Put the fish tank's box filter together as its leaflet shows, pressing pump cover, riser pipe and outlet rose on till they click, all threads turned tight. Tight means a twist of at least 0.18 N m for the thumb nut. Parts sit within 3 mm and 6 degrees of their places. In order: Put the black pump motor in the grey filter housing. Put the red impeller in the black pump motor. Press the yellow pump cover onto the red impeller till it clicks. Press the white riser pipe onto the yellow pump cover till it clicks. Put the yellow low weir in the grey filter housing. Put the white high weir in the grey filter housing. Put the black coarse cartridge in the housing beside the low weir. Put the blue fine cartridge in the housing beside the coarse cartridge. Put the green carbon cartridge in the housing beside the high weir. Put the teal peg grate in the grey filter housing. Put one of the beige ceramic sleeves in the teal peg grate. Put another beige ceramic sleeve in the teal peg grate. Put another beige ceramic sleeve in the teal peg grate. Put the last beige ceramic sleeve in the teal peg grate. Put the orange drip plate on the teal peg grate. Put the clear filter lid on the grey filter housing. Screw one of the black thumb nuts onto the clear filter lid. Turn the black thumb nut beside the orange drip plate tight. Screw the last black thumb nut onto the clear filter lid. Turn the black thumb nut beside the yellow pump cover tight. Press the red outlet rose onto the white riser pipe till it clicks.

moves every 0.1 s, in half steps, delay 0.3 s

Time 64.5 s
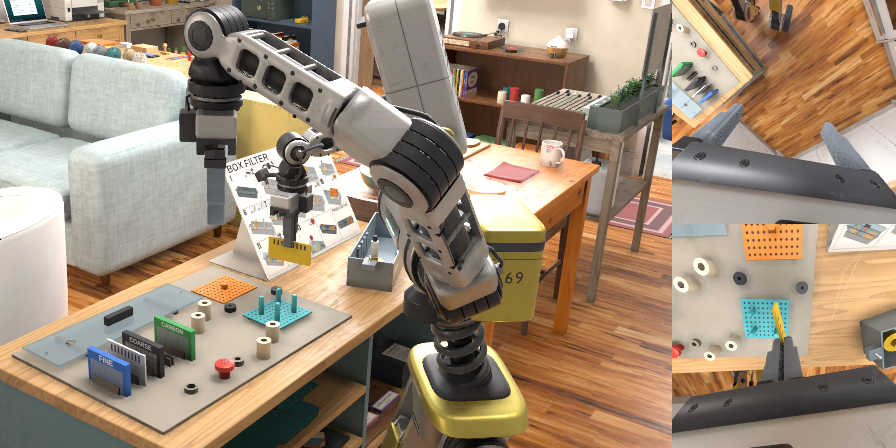C521 R484679688499600500539500592003e554606707 L467594511500600500512500401110e527569483

R572492578500492498500e557494468
R572492578500492498500
R572492578500492500500
R572492578502492500500
R572492578502492500500
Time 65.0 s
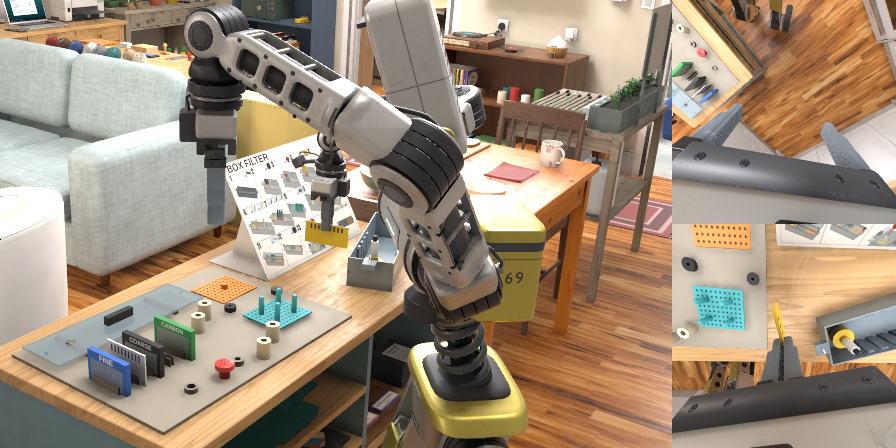C521 R503677709499600500533500595003e573601698 L467594511500600500512500401110e527569483

R572494576500494500500e523514488
R573508574500496498500e516520495
R565526569502496498500
R546550550
R524566528
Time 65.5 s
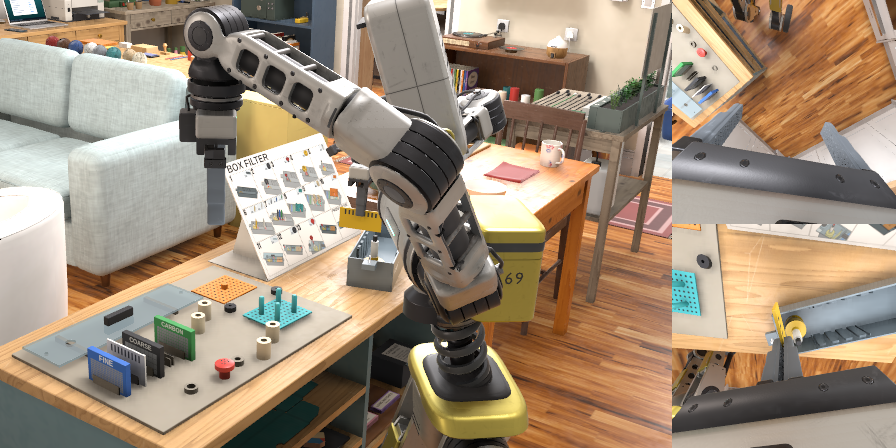C521 R523675731499600500526500597003e582602692 L467594511500600500512500401110e527569483

R509556511
R502534502500500500500
R500518500
R500508500
hold
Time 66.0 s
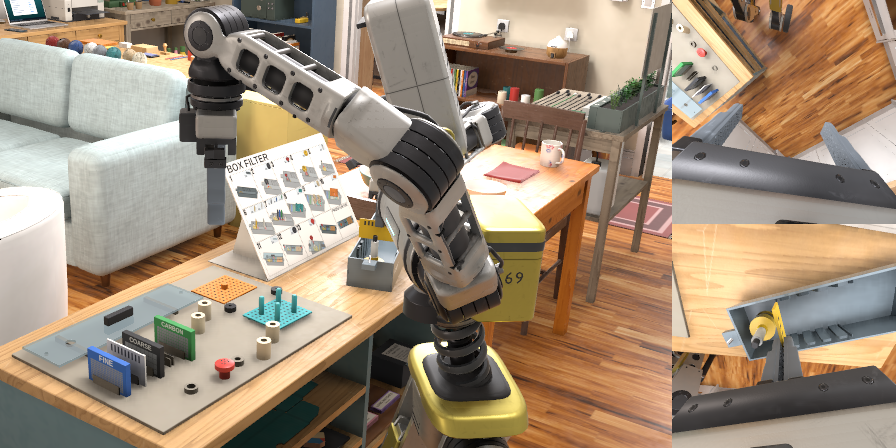C521 R536687744500600500524500597003e582608694 L467594511500600500512500401110e527569483

hold
R500500500
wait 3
R498502502
R496504502
R498504500
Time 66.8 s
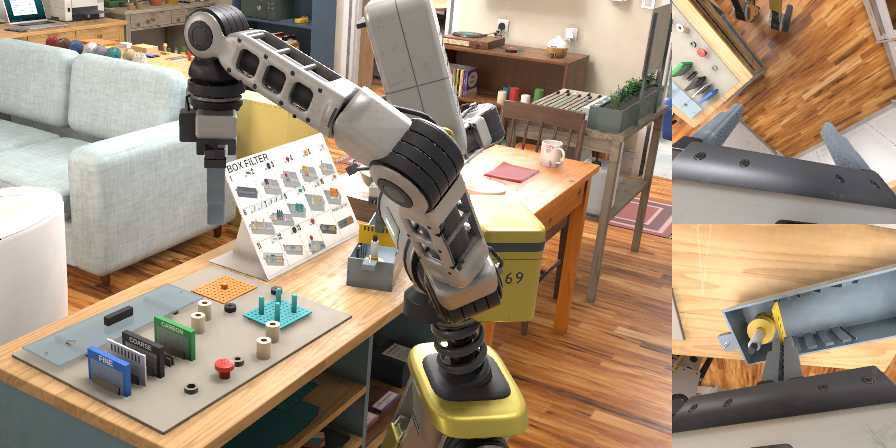C521 R536690744500600500524500597003e582609695 L467594511500600500512500401110e527569483

R500504500
R500506500
R500510500
R500510500
R500506500
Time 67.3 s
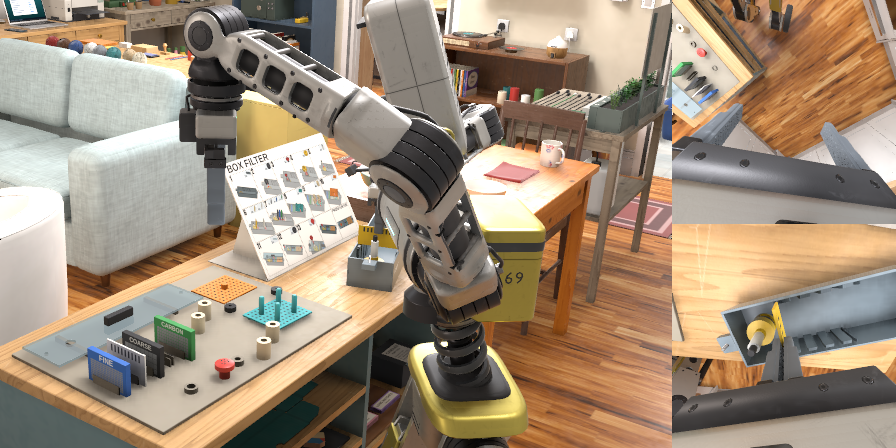C521 R536691744500600500524500597003e582609695 L467594511500600500512500401110e527569483

hold
hold
R498512500
R500526500e498518506
R500534500
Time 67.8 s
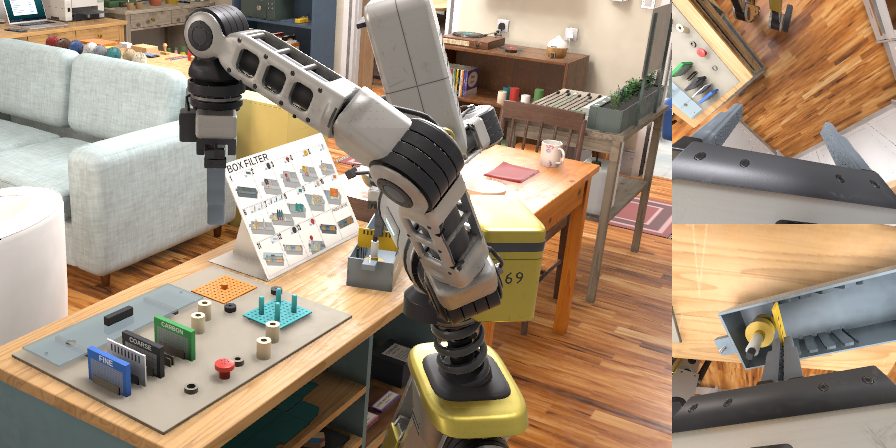C521 R536693745500600500524500597003e581610696 L467594511500600500512500401110e527569483

R500536500
R500538500
R500538500
R500536500
R500530500
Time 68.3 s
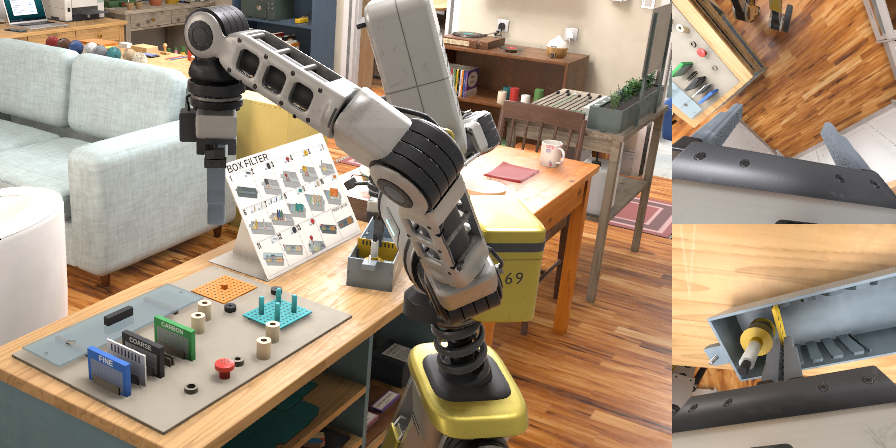C521 R536700744500600500524500597003e580614697 L467594511500600500512500401110e527569483

R500520500
R500514500
hold
hold
R500502500500498500510
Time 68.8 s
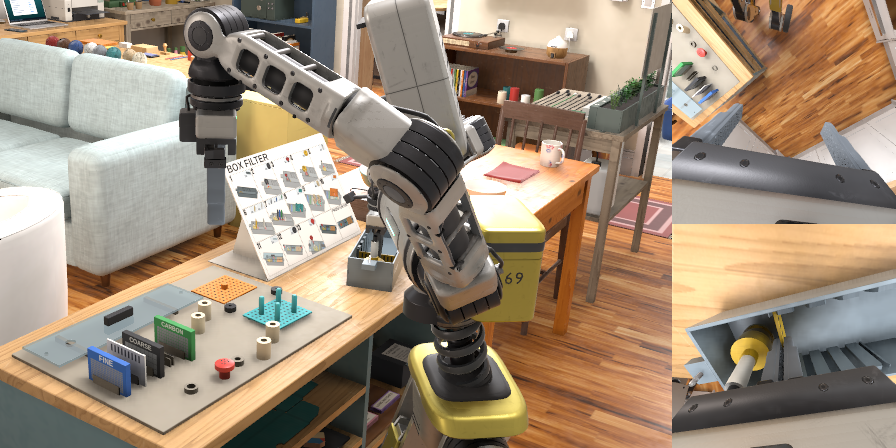C521 R536708744500600500524500597003e578617699 L467594511500600500512500401110e527569483

hold
hold
hold
hold
hold
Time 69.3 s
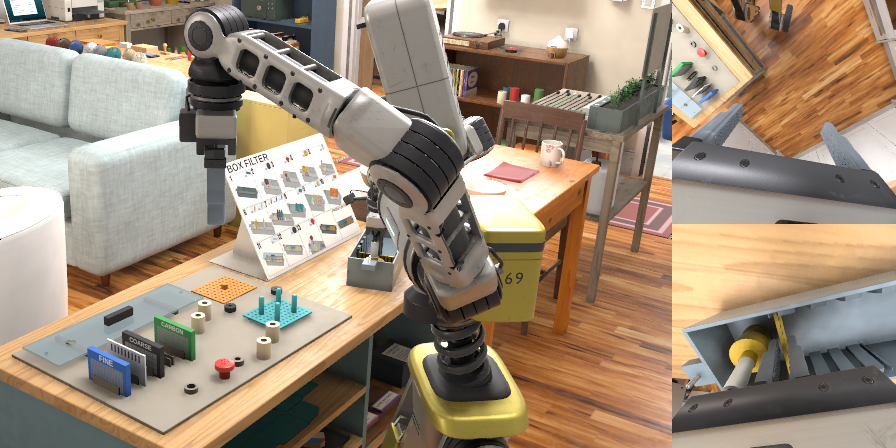C521 R536709744500600500523500597013e578617699 L467594511500600500512500401110e527569483

R500474500
R500446500e513480489
R502420500e517470483
R498406496e516462481
R482408479498502500500e514462481
R463420459498504500500e507464485
R446450442500504500500e499470492
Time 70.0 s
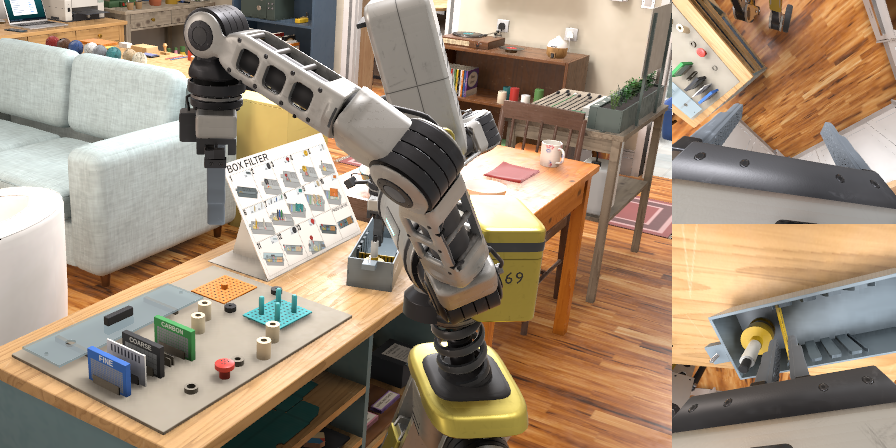C521 R536696745500600500523500597013e580613697 L467594511500600500512500401110e527569483

R433480427500506500500e488476501
R426498420498506500500e481488511
R426504420498506500503e475494516
R426506420500508500500e466496521
R426506418500508500500e460498525
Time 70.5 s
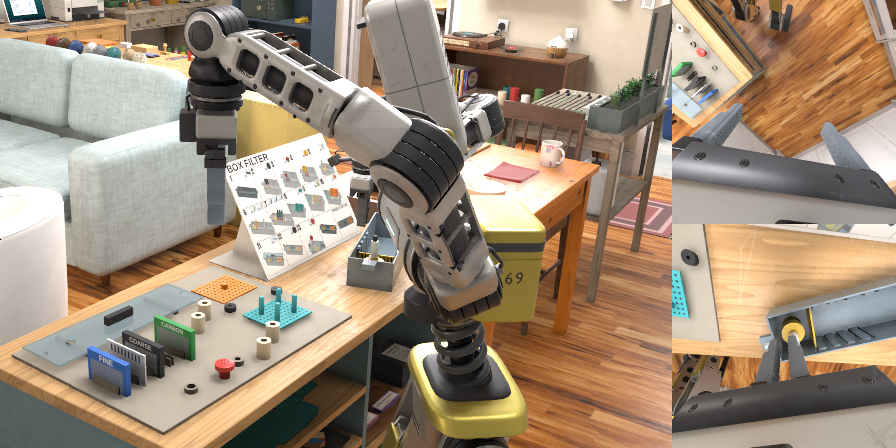C521 R525681732500600500526500596013e581604694 L467594511500600500512500401110e527569483

R426506418498506500500e452504530
R428506420498506500500e447510532
R428506420500508502500e437518533
R428506420500508502503
R426506420500506500500
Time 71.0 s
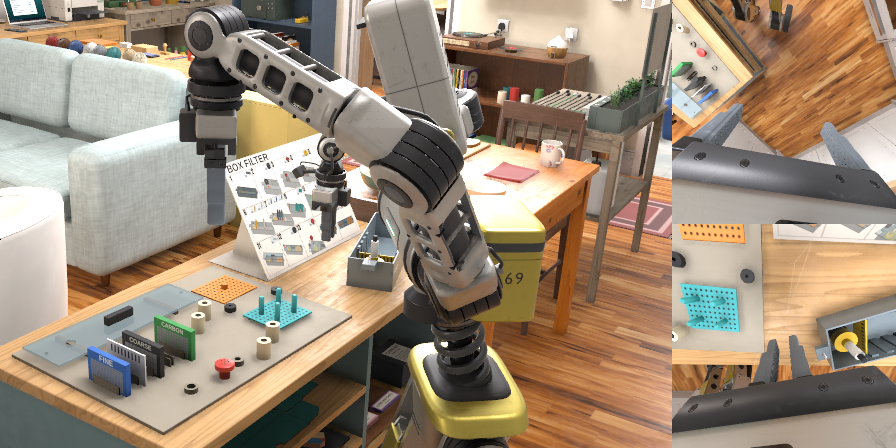C521 R502683708500600500533500595016e571603700 L467594511500600500512500401110e527569483

R426506420500506500500
R426506420500508500500
R428506420498508500500
R428506420498506502500
R426506420500506502500
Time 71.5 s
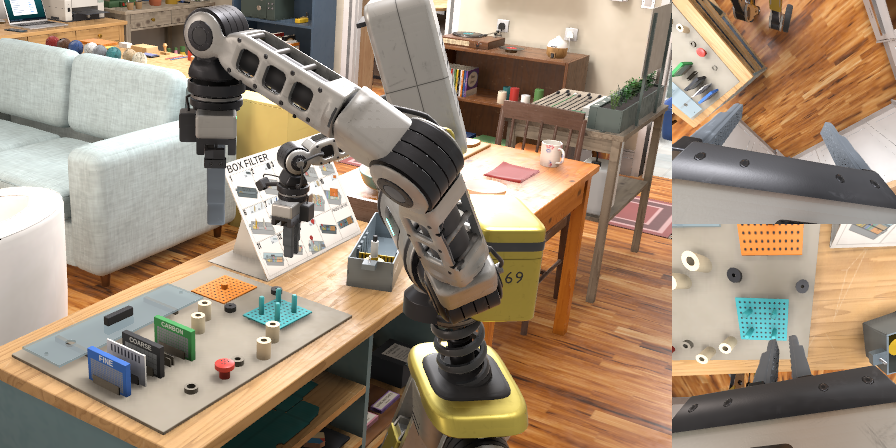C521 R483684686500600500539500592016e551610709 L467594511500600500512500401110e527569483

R426506420500508500500
R426504420500508500500
R426504420500506500500
R428506418500506500500
R428506418500506502500e402534444
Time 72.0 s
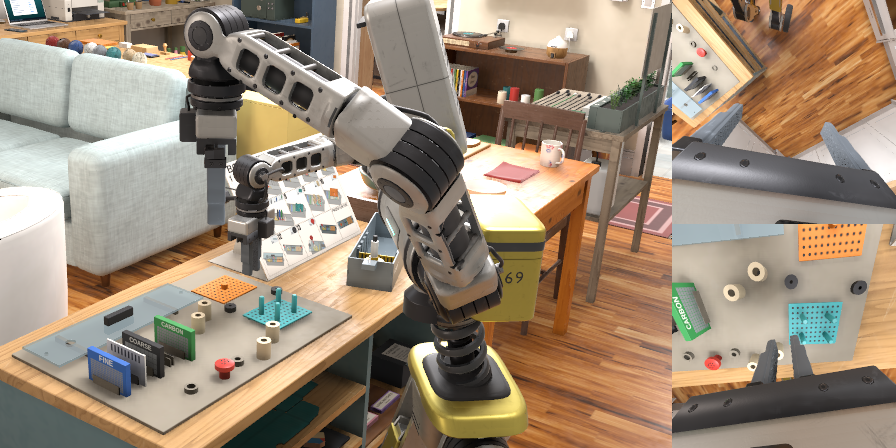C521 R465686666500600500544500590019e522626709 L467594511500600500512500401110e527569483

R428506420500506502500e410528439
R426504420500506502500e415524431
R428506420500506500500e424524426
R428506420500506500500e428516420
R426506420500506502500
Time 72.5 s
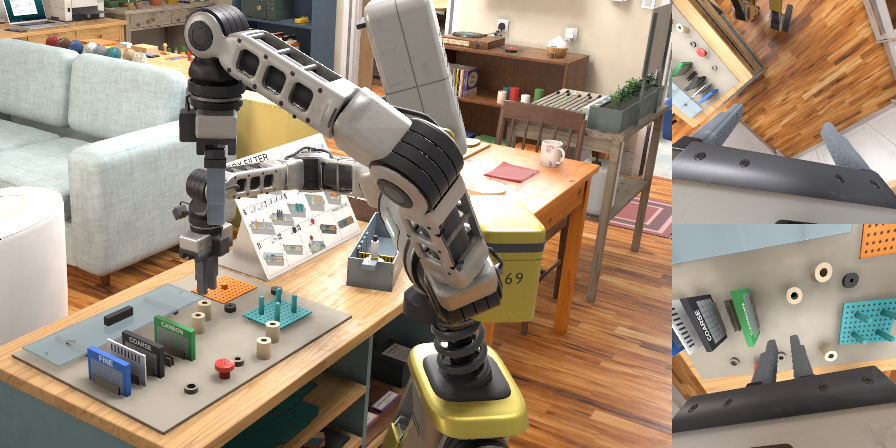C521 R443688641501600500550500586019e494638696 L467594511500600500512500401110e527569483

R426506420500506502500
R428510422500506502500
R433520427500506502500
R443530437
R463534461
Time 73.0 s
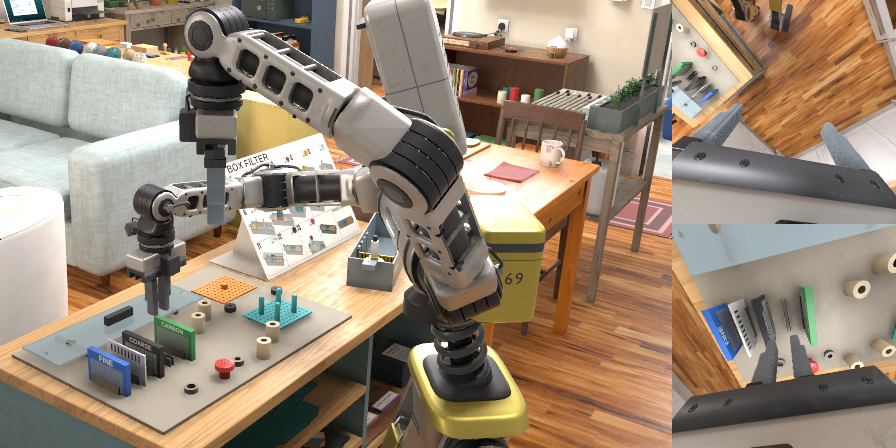C521 R423689619501600500555499583019e475642672 L467594511500600500512500401110e527569483

R481534483
R492524495
R496512500
hold
R500502500
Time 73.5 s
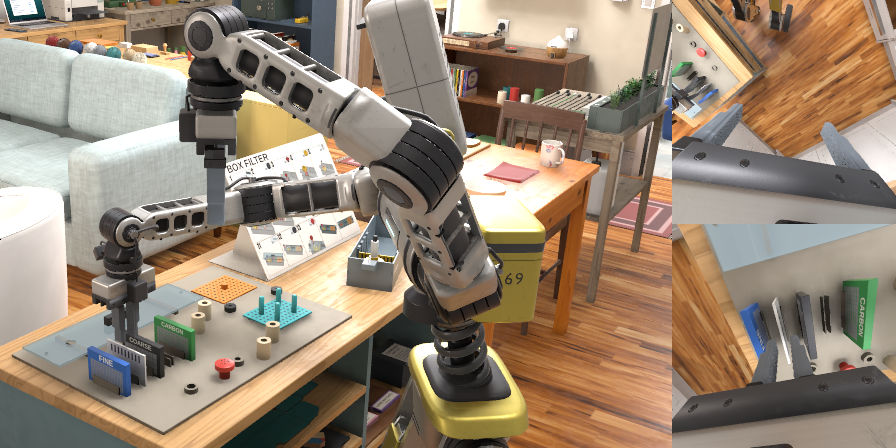C521 R413696608500600500557499582019e468643654 L467594511500600500512500401110e527569483

hold
hold
hold
R500512498
R500522498
R500528500
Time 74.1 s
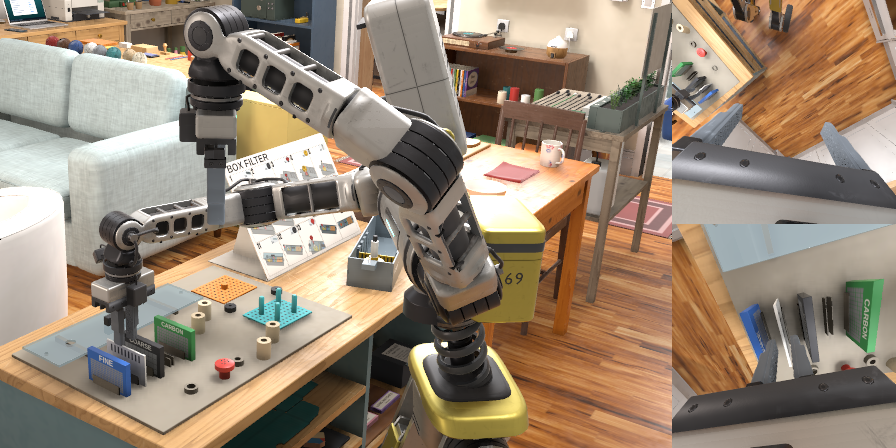C521 R412698607500600500557500582019e468644653 L467594511500600500512500401110e527569483

R500526500
R500520500
R500512500
R500506500
hold
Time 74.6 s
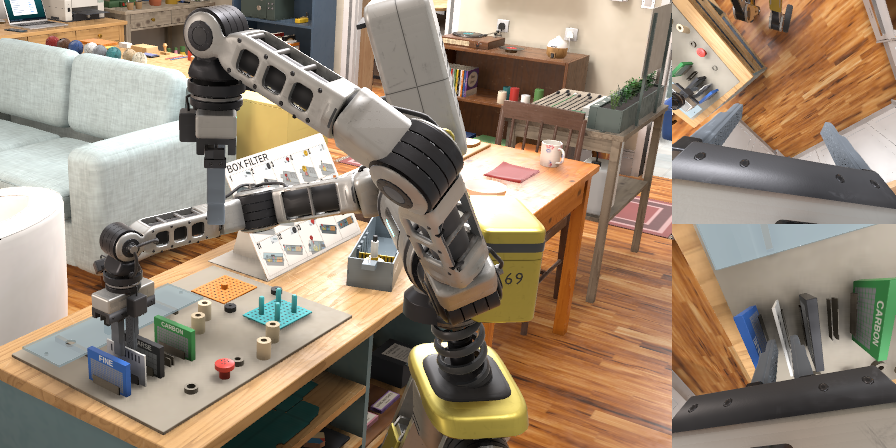C521 R412704607500600500557500582019e468646652 L467594511500600500512500401110e527569483

R500500500500500500481
hold
hold
hold
hold
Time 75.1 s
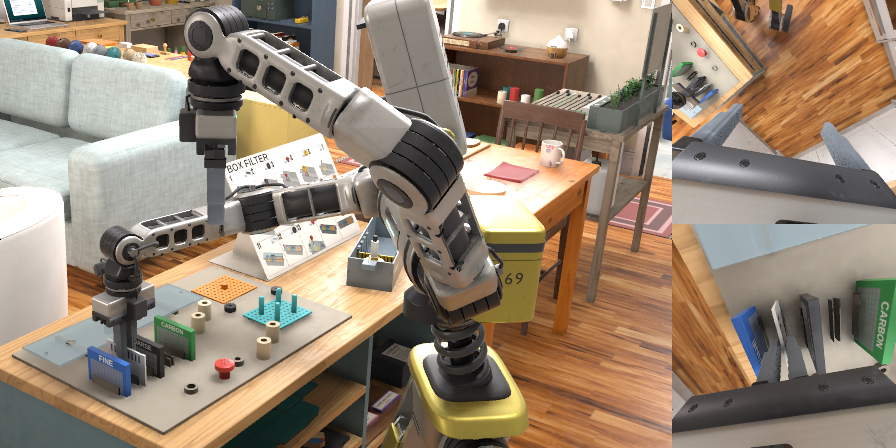C521 R412705607500600500557500582003e468647652 L467594511500600500512500401110e527569483

hold
R500478500
R500454500
R504428504
R511416513
R529422536500498500500
R547442562500496498500
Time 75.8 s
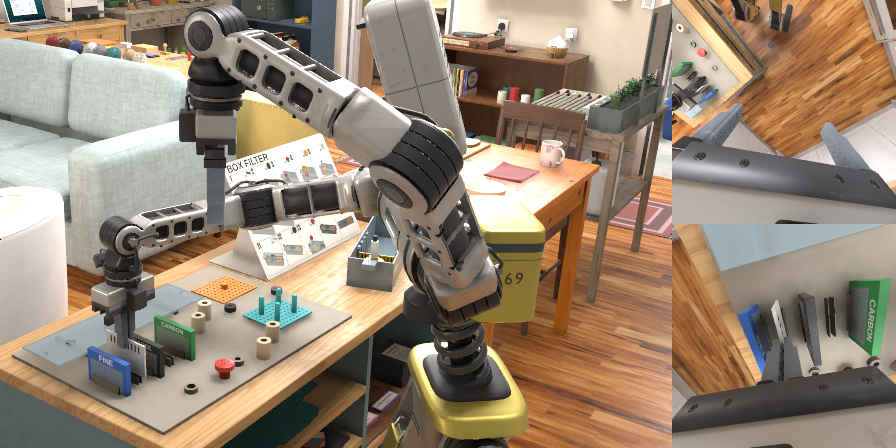C521 R412700607500600500557500582003e468645653 L467594511500600500512500401110e527569483

R560466579500494498500
R566486583500494498500
R570498586500494498500
R570500586500494498500
R570500586500494498500
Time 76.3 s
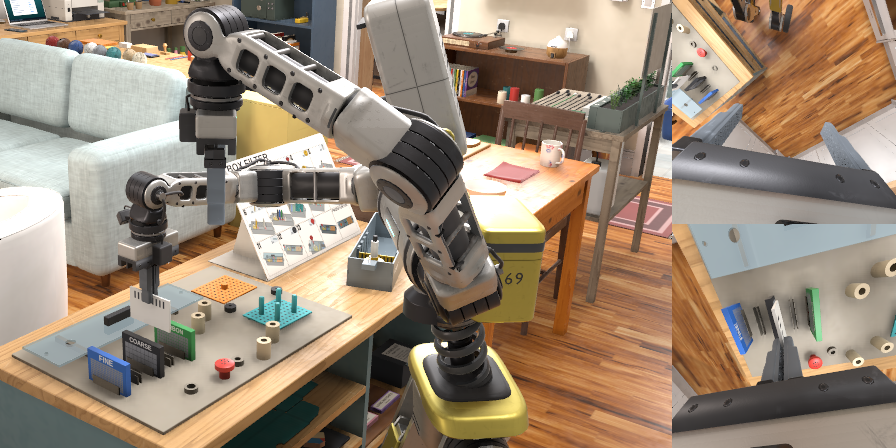C521 R423682622499600500554500584003e472639669 L467594511500600500512500401110e527569483

R570500586500494498500
R568498585500494498500
R568498585500494498500
R568500585500494500500
R568500585500494500500
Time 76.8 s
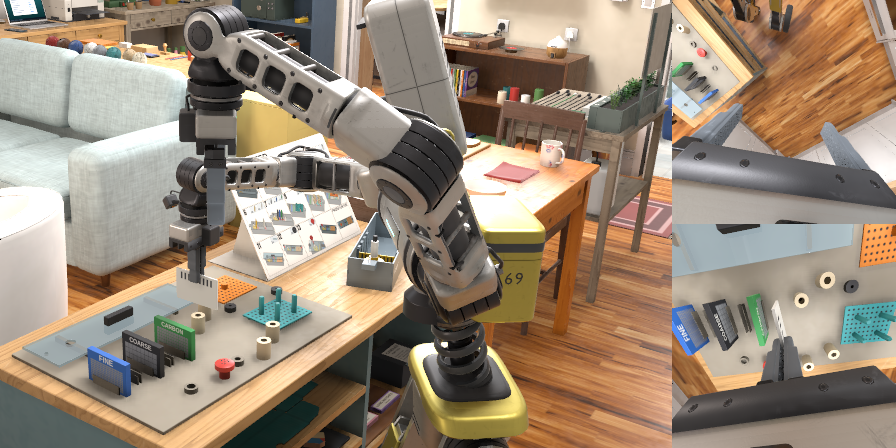C521 R440682643499600500550500586003e491637693 L467594511500600500512500401110e527569483

R568498585500494498500
R568496585500494498500
R568498585500496500500
R568498585500496500500
R568498585500494500500
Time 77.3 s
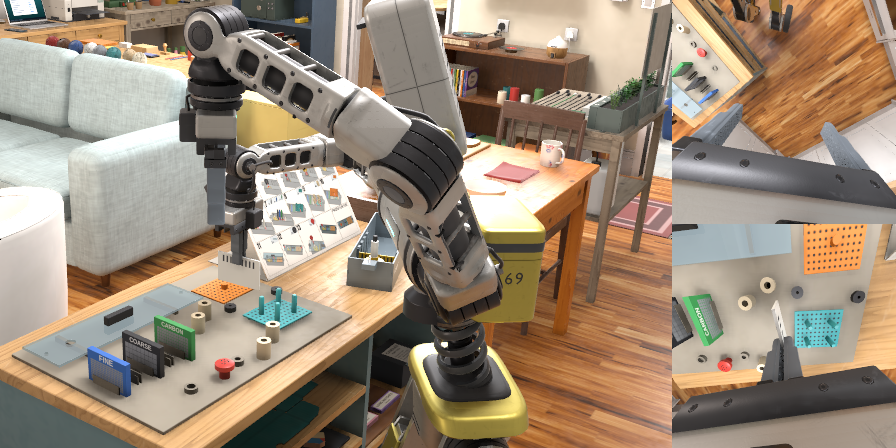C521 R458681666500600500545500589003e517628708 L467594511500600500512500401110e527569483

R568498583500494498500
R568496583500494500500e589464485
R568496585500494500500e582470480
R568498585500494500500
R568498585502494498500
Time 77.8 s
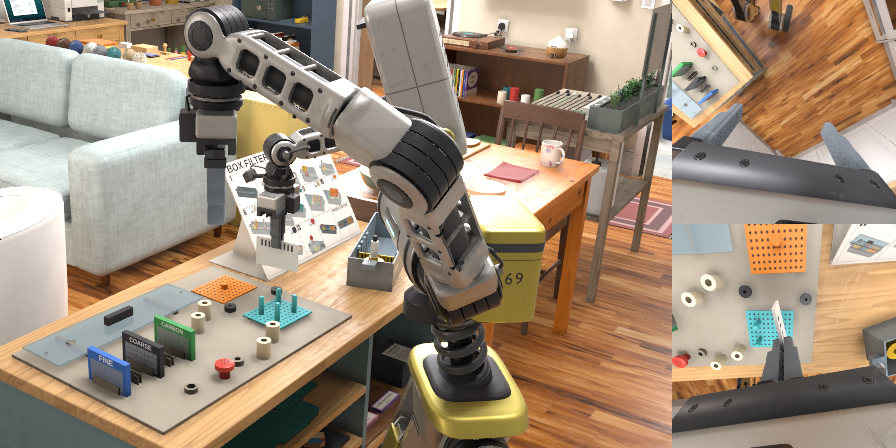C521 R477681689500600500541500591003e545612710 L467594511500600500512500401110e527569483

R566498585502494500500
R566498585500494500500
R568498585500494500500e540498481
R568498585500494500500e533504485
R568496585500494498500e527506488
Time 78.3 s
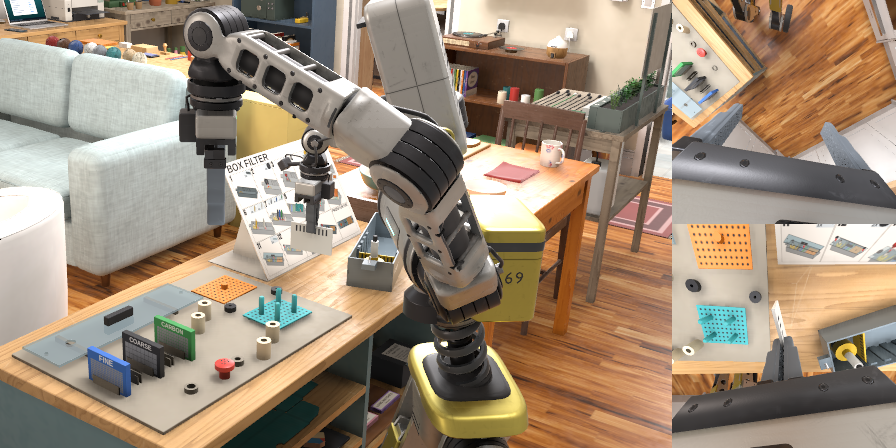C521 R497680715500600500535500594003e564605704 L467594511500600500512500401110e527569483

R570496586502494498500e519504491
R568498585502494500500e512506495
R568498585502494500500e508512499
R568498583500494500500e502518504
R568498583500494498500e491518509
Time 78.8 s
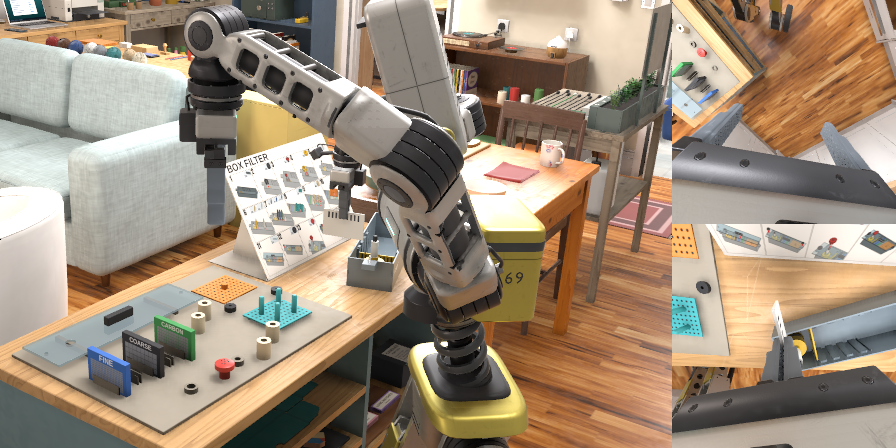C521 R516679739500600500530500595003e573606700 L467594511500600500512500401110e527569483

R566500585502494498500e483520515
R564504583502494500500
R558516575
R547528562
R527532538
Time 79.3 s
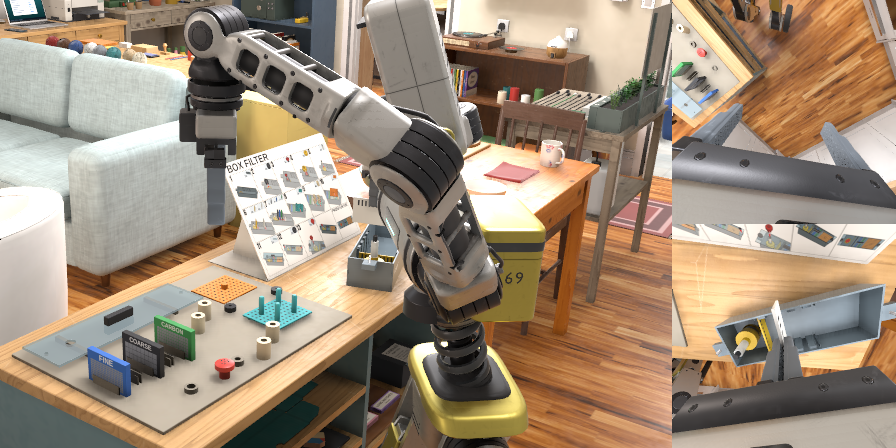C521 R534679762500600500525501597003e572610701 L467594511500600500512500401110e527569483

R511530517
R502518506
R500508502
hold
hold
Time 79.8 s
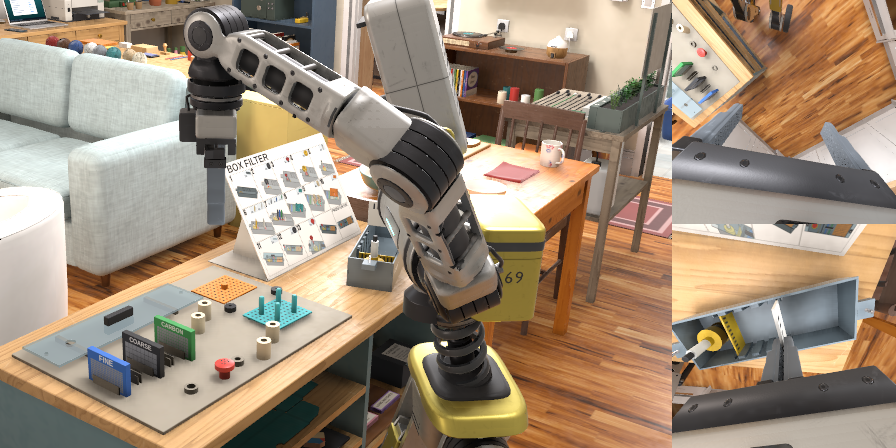C521 R543686773499600500524500597003e565618706 L467594511500600500512500401110e527569483

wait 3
R500502500
R500506500
R498508502
R498508502
R500508500
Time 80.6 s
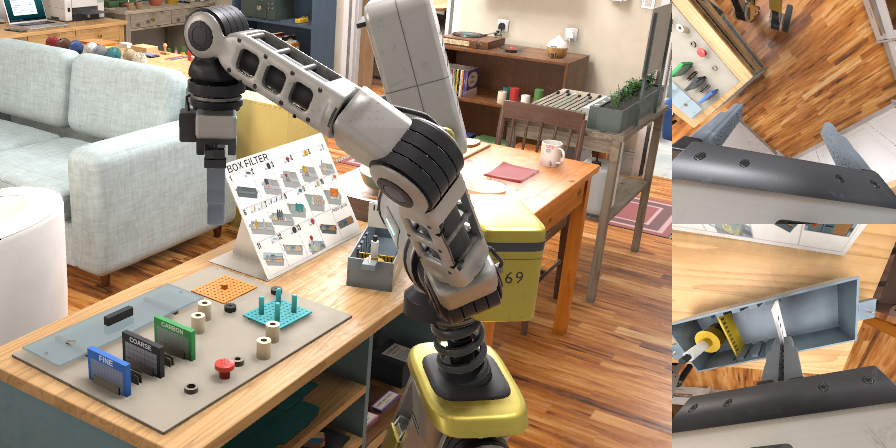C521 R543687774500600500524500597003e565618706 L467594511500600500512500401110e527569483

R502510498
hold
R500502500
hold
hold
